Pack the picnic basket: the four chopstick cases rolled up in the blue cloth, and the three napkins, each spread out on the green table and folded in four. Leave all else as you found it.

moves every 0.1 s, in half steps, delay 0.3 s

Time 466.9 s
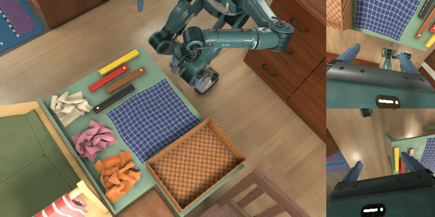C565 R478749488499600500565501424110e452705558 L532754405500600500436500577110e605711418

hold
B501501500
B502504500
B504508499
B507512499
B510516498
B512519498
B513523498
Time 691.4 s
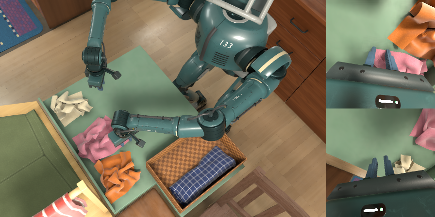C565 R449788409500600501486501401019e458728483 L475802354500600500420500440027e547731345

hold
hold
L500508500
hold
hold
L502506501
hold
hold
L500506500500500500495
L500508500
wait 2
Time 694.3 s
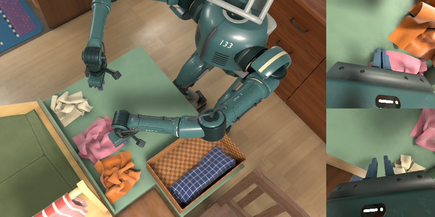C565 R449788409500600501486501401019e458728483 L475802354500600500420500439002e547731345

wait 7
L503502500
L503498500
L503488500500502500500
L506476499500504500500
L513470499500506500500
L518470499501510498500
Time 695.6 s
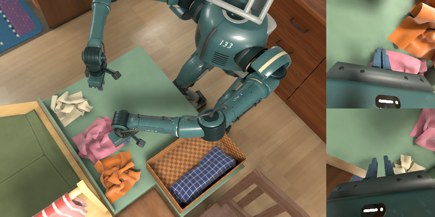C565 R449788409500600501486501401019e458728483 L475802354500600500420500440002e547731345

L525474496503516500500
L530480497502522501500
L532484494500526500500
L532488494500526500500
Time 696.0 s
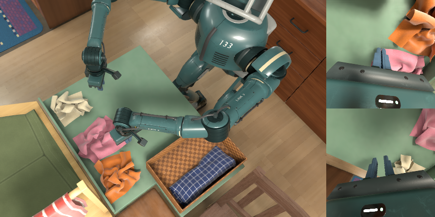C565 R449788409500600501486501401019e458728483 L478796353500600500417500444002e550727342

R500500500 L531494495501524498500
L526498495501520498500e519490487
L518498496500514500500
L511500498500510500500
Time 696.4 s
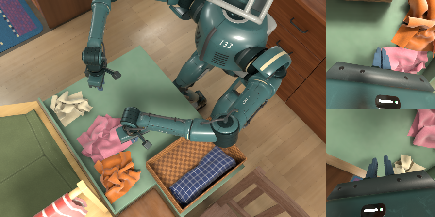C565 R449788409500600501486501401019e458728483 L485792352500600500409500459002e557724337

L504500501
hold
hold
R500500497499498502500
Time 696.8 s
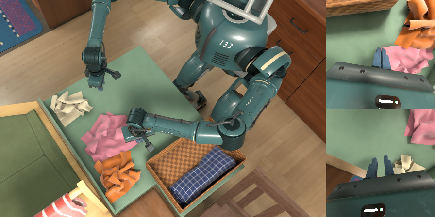C565 R449788409500600501486501401019e458728483 L489792352500600500405500470002e560723335

R499502494500492500500
R499504492500486500500
R498506489500480500500
R498506486500474500500
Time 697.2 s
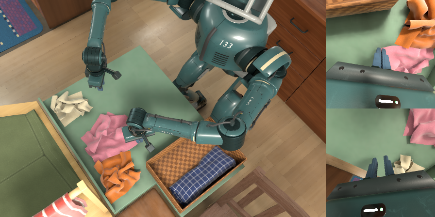C565 R449788409499600500488500401019e458728483 L489792352500600500404501471002e560723335

R497508483500470500503
R499510482500470500500
R499510482500470500500
R500510483500470500500
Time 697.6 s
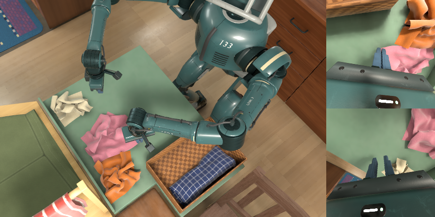C565 R448789406500600500505500400019e459729481 L489792352500600500404500471002e560723335

R500510483498470499500
R501510481498470499500
R501512481500470500500
R501512481500468500500e504498478
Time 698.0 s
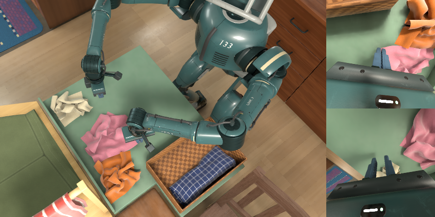C565 R448791402500600500527500404022e459730477 L489792352500600500404501471002e560723335

R501512481500468500500e504500481
R503512480499470502500
R504514481499470502500
R504514481500470500500
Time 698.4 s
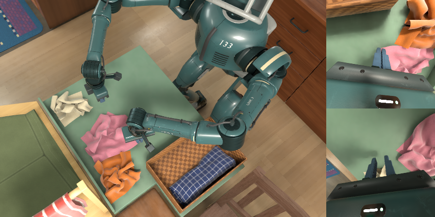C565 R448794398500600500549500413022e459731473 L489792352500600500404500471002e560723335

R504514481500470500500
R504514481500474500500
R505512484500476500500
R503508490500484500500
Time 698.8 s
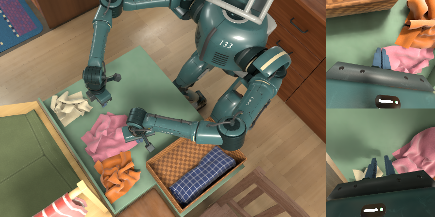C565 R449797394500600500568500426022e460733468 L489792352500600500404501471002e560723335

R502506494500490500500
hold
hold
hold
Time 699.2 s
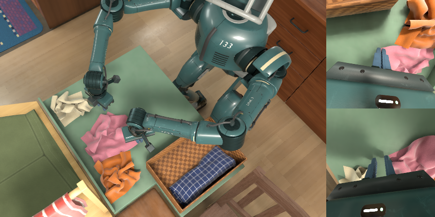C565 R450799391500600500578500438022e461735465 L489792352500600500404501471002e560723335

R501500498500496500500
R504504495500492500500
R506508492500486500500
R509508492499480502500
R513506489499482502500
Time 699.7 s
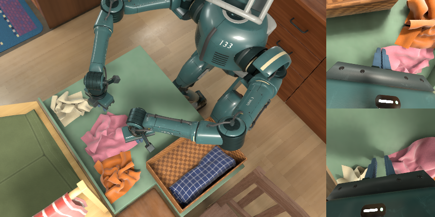C565 R450799390500600500580500440022e461735464 L489792352500600500404501471002e560723335

R514506488500486500500
R514504488500490500500
R515502489500494500500
R517502490500494500500
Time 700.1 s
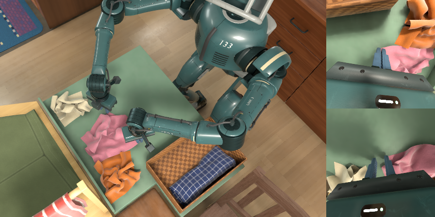C565 R453801388500600499587500451022e462736463 L489792352500600500404501471002e560723335

R517502490
R517500490500498500500
R516500492
R511500495
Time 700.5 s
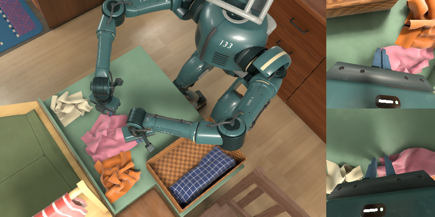C565 R456802386500600500589500455022e463736461 L489792352500600500404501471002e560723335

R507500498
R504500498
hold
hold
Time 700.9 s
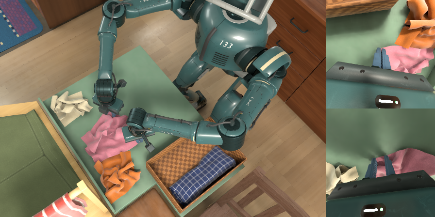C565 R459802385500600500590500456022e463736459 L489792352500600500404501471002e560723335

hold
R500502500
R500506500
R500508500
R500510500
R500512500
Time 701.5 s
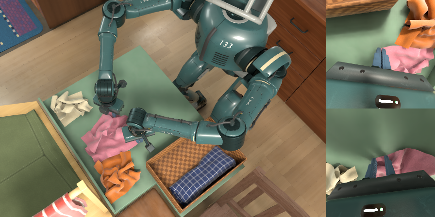C565 R459802384500600500590500456022e463736459 L489792352500600500404501471002e560723335

hold
R499510502
hold
R500508500
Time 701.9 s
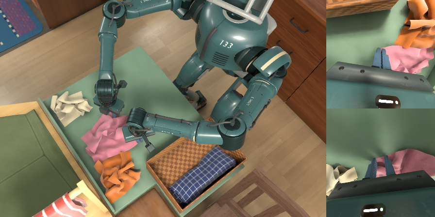C565 R459802384500600499590500456022e463737459 L489792352500600500404500471002e560723335

hold
hold
hold
R499506502
hold
hold
hold
R500508500502498501497
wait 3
R499508502500502500495
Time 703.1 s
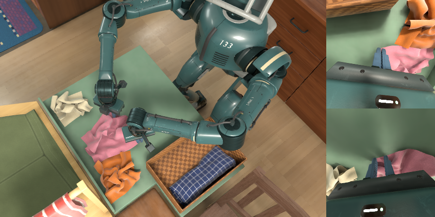C565 R459802384499600500590500457019e463737459 L489792352500600500404500471002e560723335

hold
hold
hold
R499508502503500500495
hold
